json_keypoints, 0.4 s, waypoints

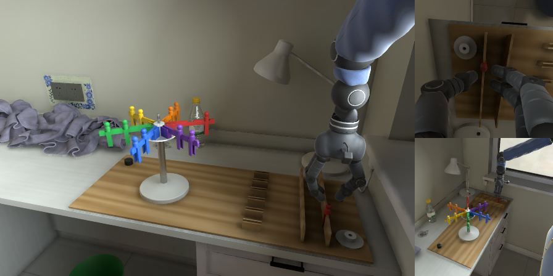R 631 -756 115, 0 0 -100, 1 100 0, 24, tips 0 -24 176, 15 23 178, -15 22 178. Base. Camera -56 -615 558, 88 24 -41, 25 -97 -1
{"arm": {"points": [630.3, -755.7, 234.6, 630.4, -777.7, 114.6, 630.8, -734.1, 114.6], "thumb": [0.0, -23.6, 176.1], "index": [15.2, 22.7, 177.9], "middle": [-15.2, 22.2, 177.9]}, "base": [0.0, 0.0, 0.000]}

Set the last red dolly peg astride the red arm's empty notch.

{"arm": {"points": [629.5, -756.2, 199.9, 629.8, -777.9, 79.9, 630.1, -734.8, 79.9], "thumb": [0.0, -23.7, 176.1], "index": [15.2, 22.4, 178.1], "middle": [-15.2, 22.3, 177.8]}, "base": [0.0, 0.0, 0.001]}
